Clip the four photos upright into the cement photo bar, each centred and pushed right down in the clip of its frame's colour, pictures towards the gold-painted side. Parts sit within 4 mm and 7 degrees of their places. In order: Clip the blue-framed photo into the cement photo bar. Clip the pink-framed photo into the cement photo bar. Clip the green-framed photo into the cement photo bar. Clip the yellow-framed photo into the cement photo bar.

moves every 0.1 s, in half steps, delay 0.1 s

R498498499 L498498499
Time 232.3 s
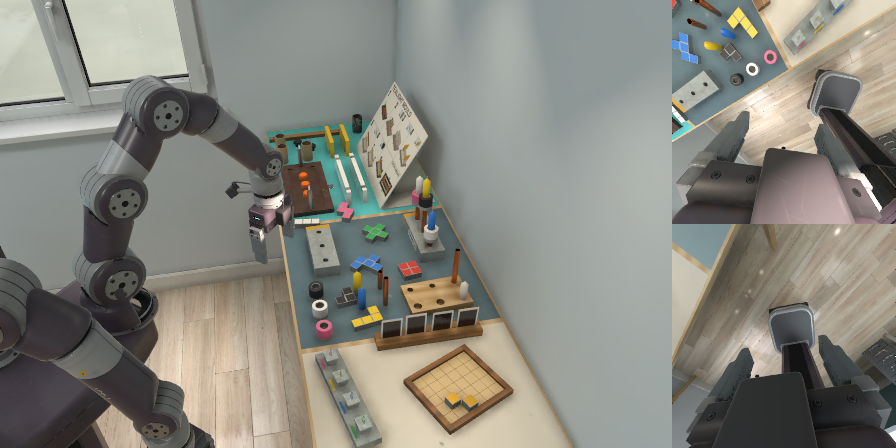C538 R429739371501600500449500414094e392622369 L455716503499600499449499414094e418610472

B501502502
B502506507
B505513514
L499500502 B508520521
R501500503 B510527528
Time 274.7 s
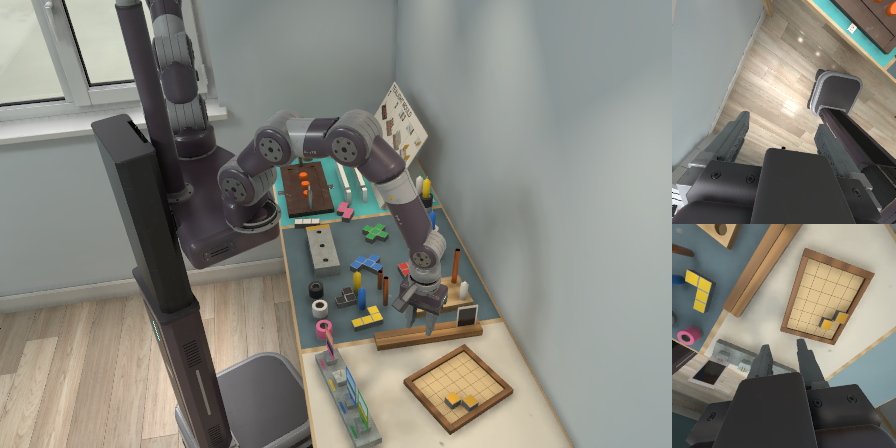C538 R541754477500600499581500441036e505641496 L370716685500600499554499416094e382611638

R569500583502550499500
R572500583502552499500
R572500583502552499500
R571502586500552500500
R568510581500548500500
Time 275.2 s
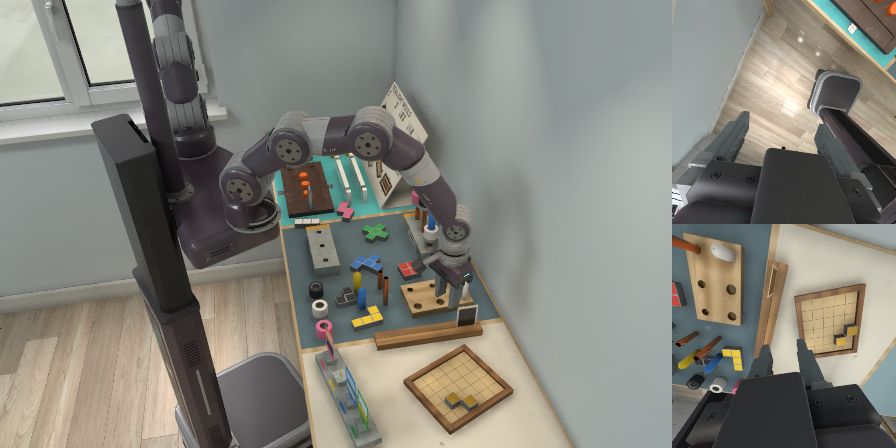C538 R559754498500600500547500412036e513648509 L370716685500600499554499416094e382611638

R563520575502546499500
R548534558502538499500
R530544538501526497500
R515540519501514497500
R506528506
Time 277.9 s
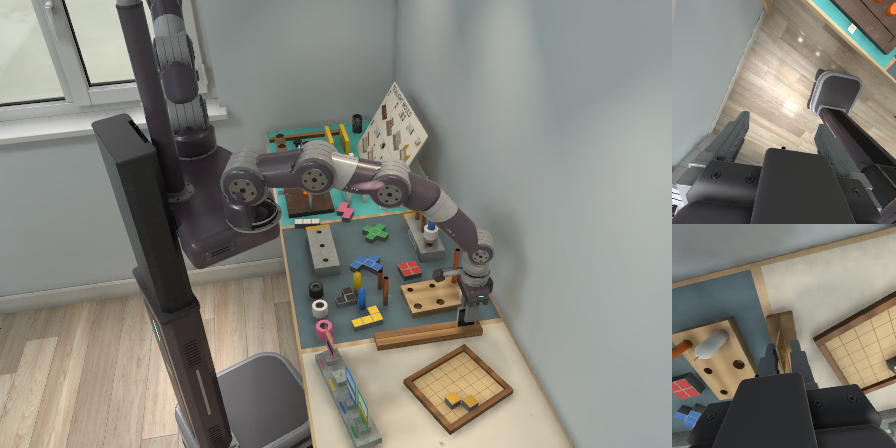C538 R574782506500600500515500401016e521680513 L370716685500600499554499416094e382611638

R498498501500500500495
hold
R498498501502500499497
hold
R499498498500500500497
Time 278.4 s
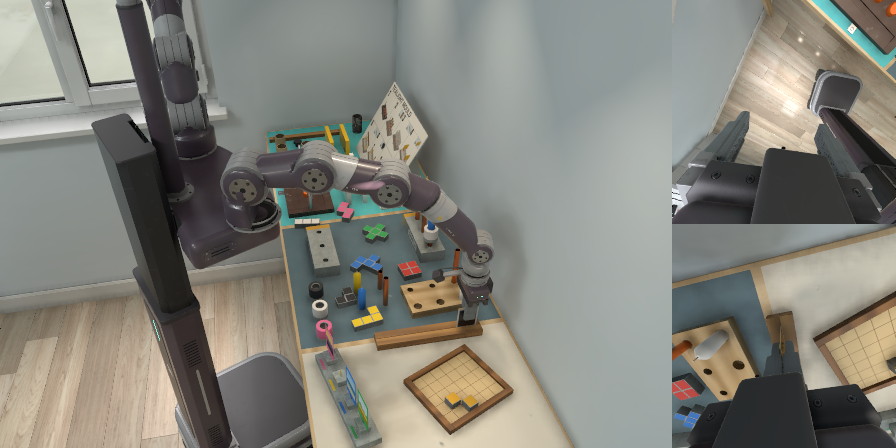C538 R574782506500600500515500401006e521680513 L370716685500600499554499416094e382611638

hold
hold
hold
R497484499
R499468498500500500505
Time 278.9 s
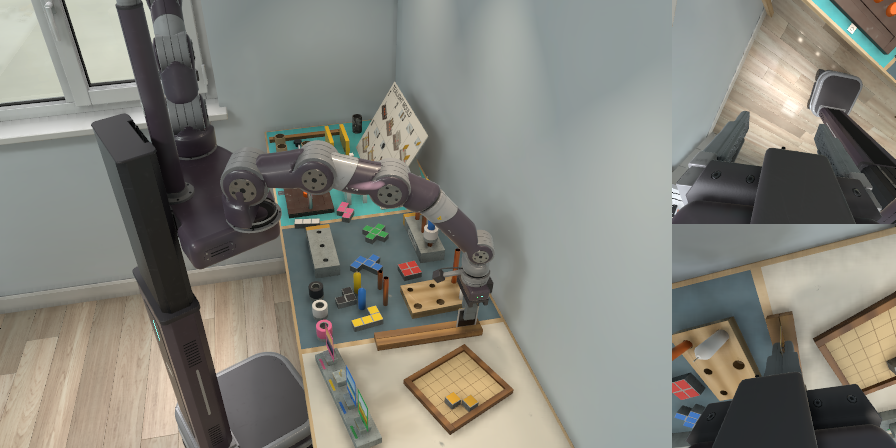C538 R574782506500600500515500401004e521679513 L370716685500600499554499416094e382611638

R499444498
R496426497500498500500
R495404498500486500500
R491394496501472502500
R477390488501460502500
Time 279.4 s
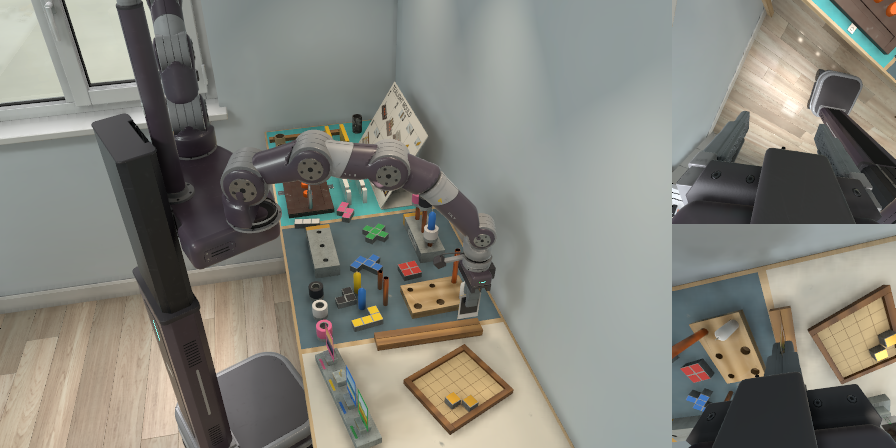C538 R573764506501600500521500402004e519661513 L370716685500600499554499416094e382611638

R459400480501454502500
R437420469500450500500
R416444457501450502500
R405468450501450502500
R400486448499450503500
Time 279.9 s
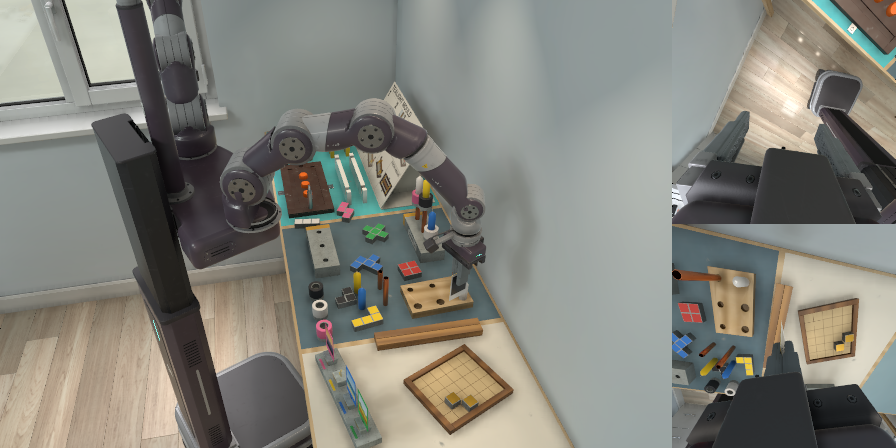C538 R559744499501600500559500419004e508638508 L370716685500600499554499416094e382611638

R397496448498450501500
R397498448498450501500
R397500448501450502500e460462465 Le500502500
R397500448501450502500
R399500447498452501500
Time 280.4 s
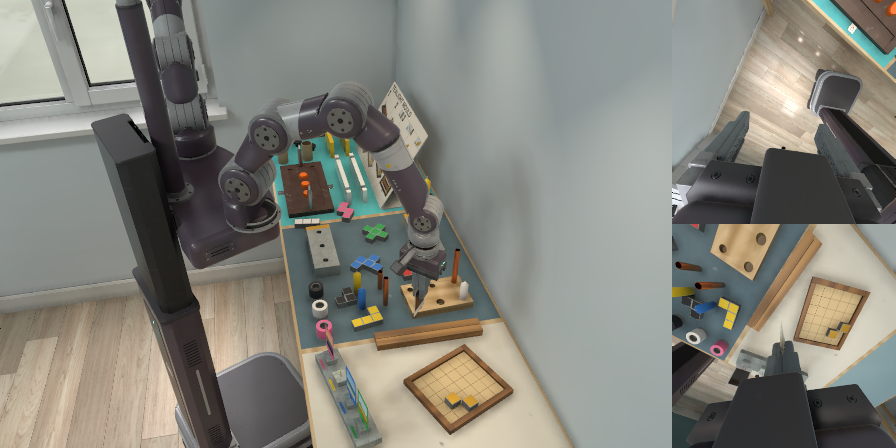C538 R533743486501600501588500453004e496628499 L370716685500600499554499416094e382611638

R399500447498452501500
R397500448498450501500
R398500449500450500500
R398502449500450500500
R401510450499452503500
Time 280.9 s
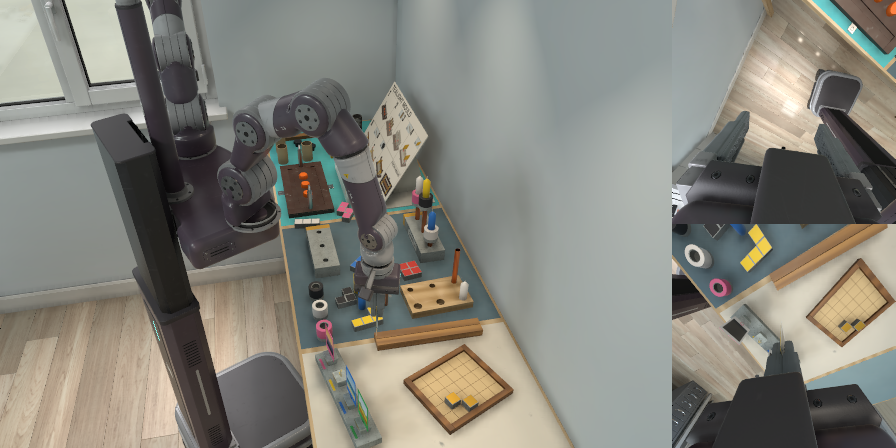C538 R507743473501600501600499495004e482623489 L370716685500600499554499416094e382611638

R414536457499452503500
R432560465498454501500
R458572478498462501500
R478570489498472501500
R491554496
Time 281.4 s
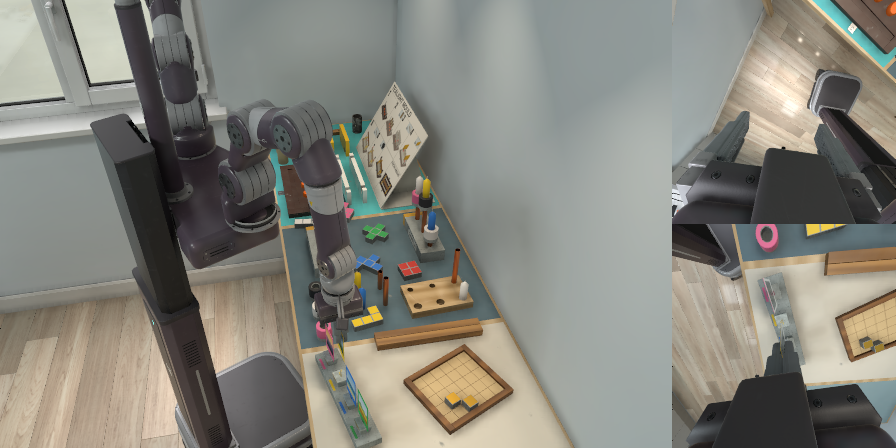C538 R490756465500600501595500532004e480633477 L370716685500600499554499416094e382611638

R497534499
R498516501
hold
hold
hold
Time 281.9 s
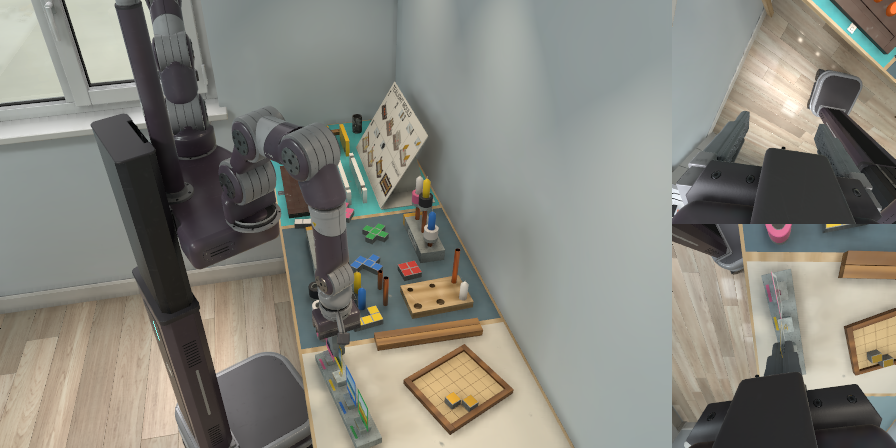C538 R489762465500600500593500536004e482637475 L370716685500600499554499416094e382611638

hold
R500500500500498500500
R502502499
R503508501
R505514502
R504518503
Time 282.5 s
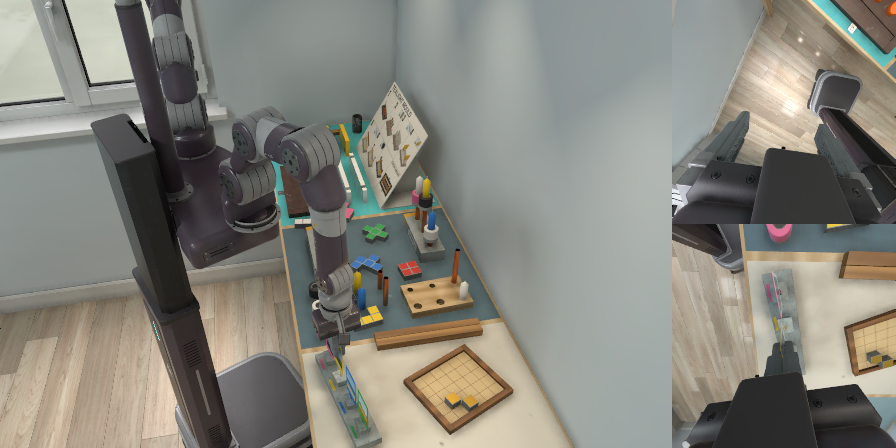C538 R489763465500600500593500536004e482637475 L370716685500600499554499416094e382611638

R504520503
R501522502e500522500 Le502500499
R500522500
R498520501
R498518501
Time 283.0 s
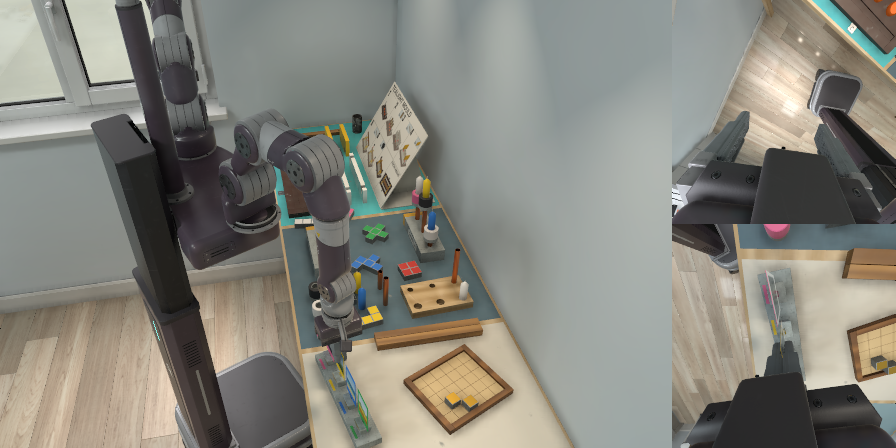C538 R490769465500600500593500536004e484644473 L370716685500600499554499416094e382611638

R500516500
R500510500
hold
hold
hold
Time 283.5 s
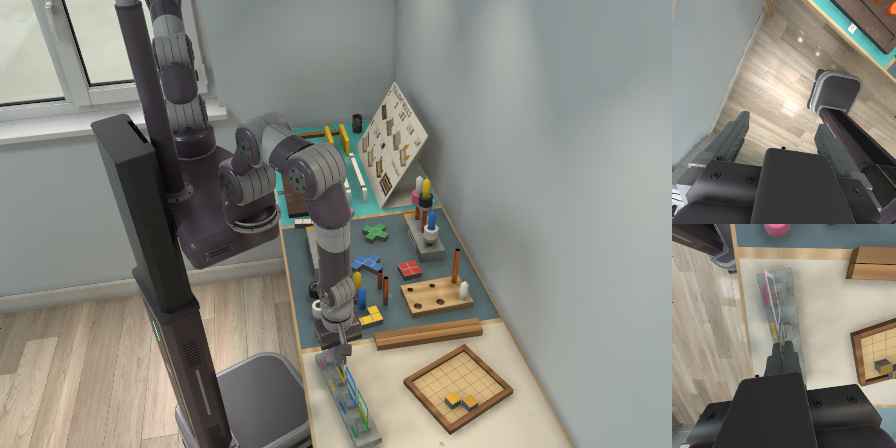C538 R490771465500600500593500536004e484646473 L370716685500600499554499416094e382611638

Re505500493 Le500502500
R501502497500500500520
hold
hold
R500498500
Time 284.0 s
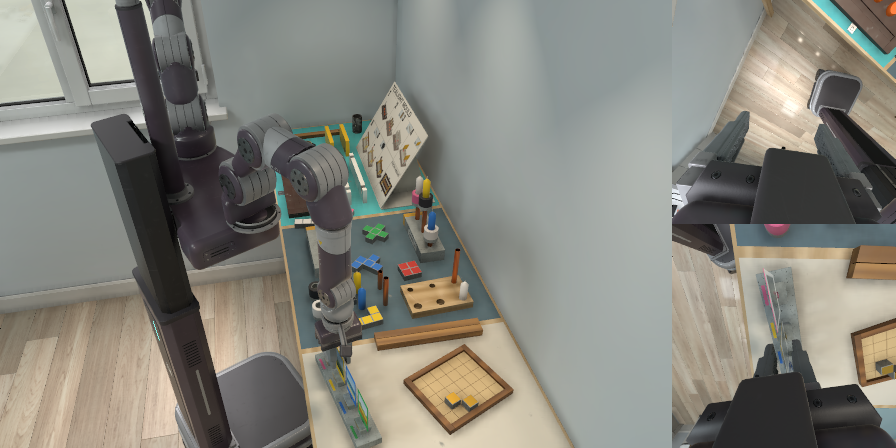C538 R490772465500600500593500536024e485646472 L370716685500600499554499416094e382611638

hold
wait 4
R501500502
hold
hold
hold
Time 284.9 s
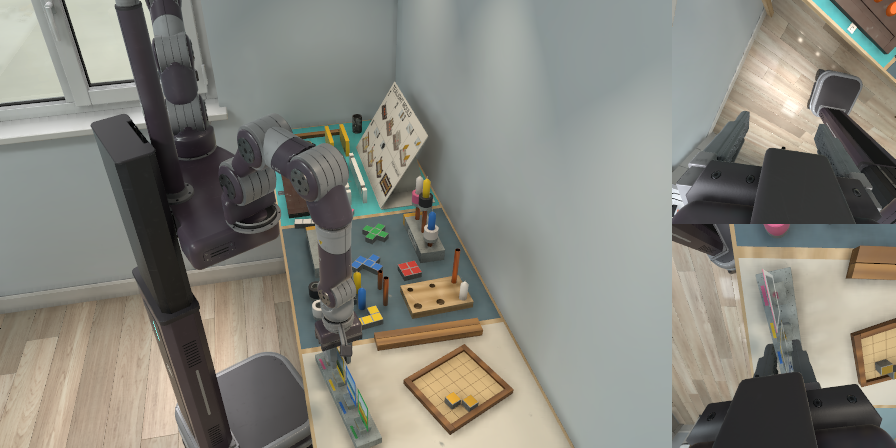C538 R490772465500600500593500536024e485646472 L370716685500600499554499416094e382611638

R500480500e502482499 Le500502500
R500458500500500500540
R502428499500500500540
R503404496500500500540
R507392484500500500534
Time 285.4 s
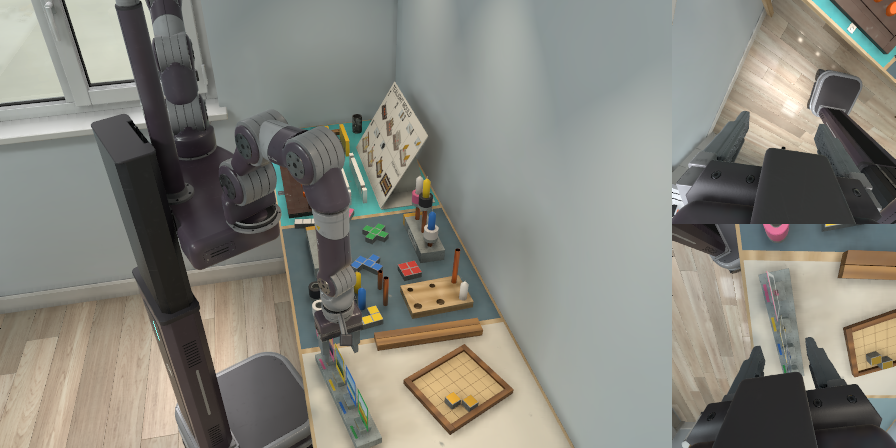C538 R491758465500600500593500536069e481633476 L370716685500600499554499416094e382611638

R512396473
R517414461
R516436459503500501500e483478510 Le498494505
R515458466
R511472478
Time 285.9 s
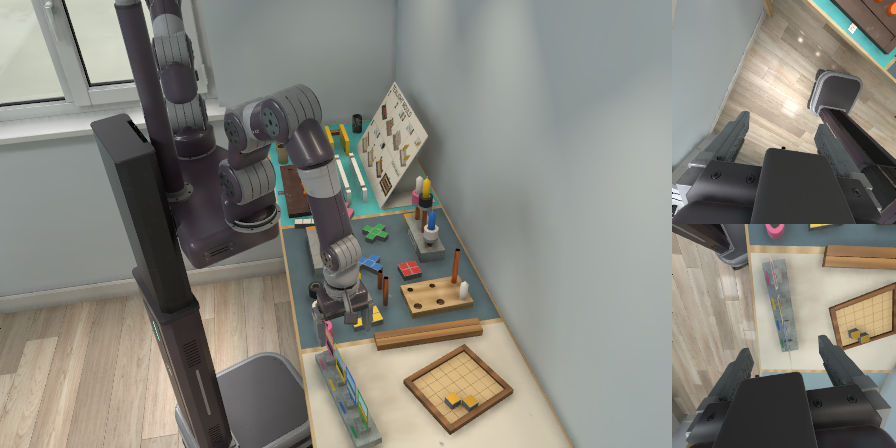C538 R494738456500600500593500536094e474620482 L370716685500600499554499416094e382611638

hold
R501494497
hold
hold
hold
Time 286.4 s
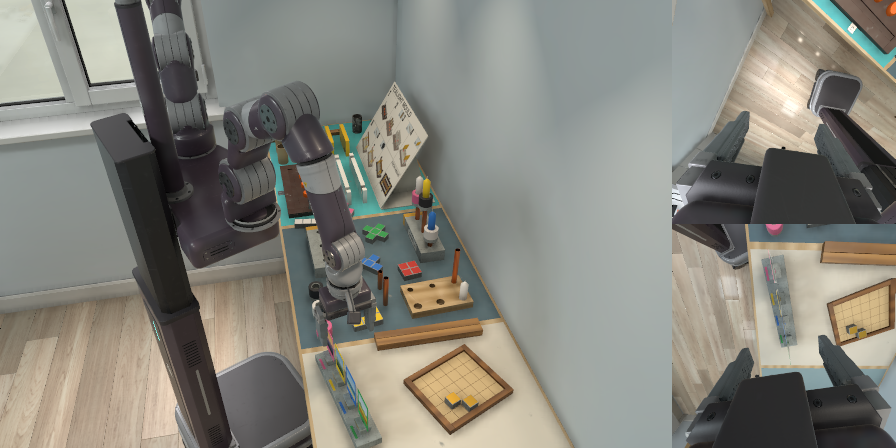C538 R494737455500600500593500536094e473620482 L370716685500600499554499416094e382611638

hold
R500500500
hold
hold
hold
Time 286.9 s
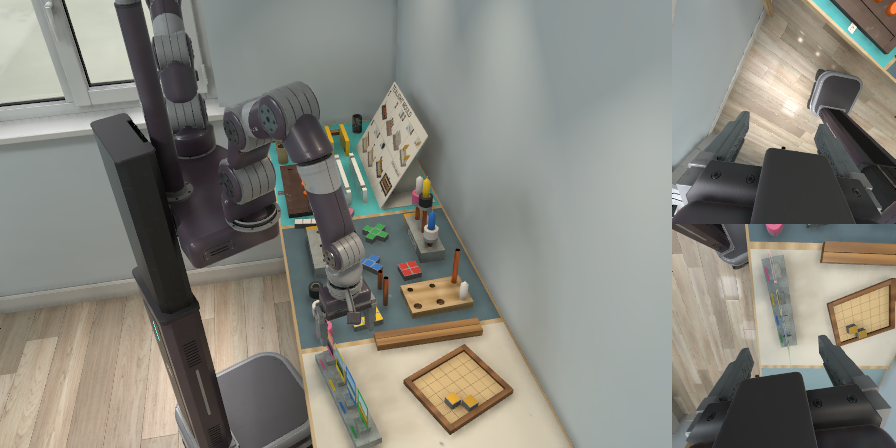C538 R494737455500600500593500536094e473620482 L370716685500600499554499416094e382611638

done
